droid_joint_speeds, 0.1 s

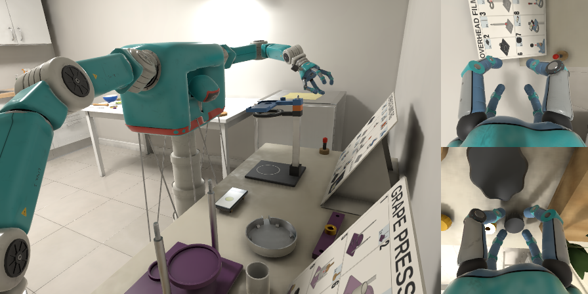R joints 45 89 -112 44 -27 49 -107, 226 -818 21, -1 -7 -100, -66 -75 6, 44, tips 0 -29 123, 29 0 123, 0 29 123, -29 0 123. L joints 57 86 -56 121 -106 33 -99, 514 266 273, 65 -48 -59, -76 -49 -43, 56, tips 0 34 123, 35 0 123, 0 -35 123, -35 0 123. Torso joints 455. Base. Camera 579 -917 441, -39 86 -34, 92 39 -6

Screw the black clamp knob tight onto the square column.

[0.00, 0.00, 0.00, 0.01, 0.00, 0.00, 0.00, 0.65, 0.000, 0.021, 0.000, -0.022, 0.000, 0.007, 0.000, -0.017, 0.000, 0.016, 0.000, 0.001, 0.00, 0.00, 0.00, 0.00, 0.00, 0.00, 0.00, 0.56, 0.000, 0.000, 0.000, 0.000, 0.000, 0.000, 0.000, 0.000, 0.000, 0.000, 0.000, 0.000, 0.000, 0.000, 0.000, 0.00]
